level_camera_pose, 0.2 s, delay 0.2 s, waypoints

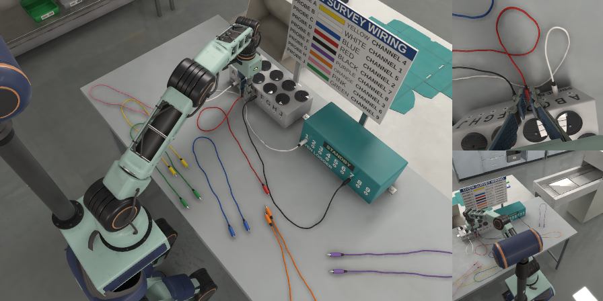R 47 1080 957, 0 100 -1, -63 0 78, 10. Base. Camera 1134, -2 84 55, 100 2 0
R512770489500600499437500578010 B500500500

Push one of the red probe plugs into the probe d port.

R515770492500600500437500577000
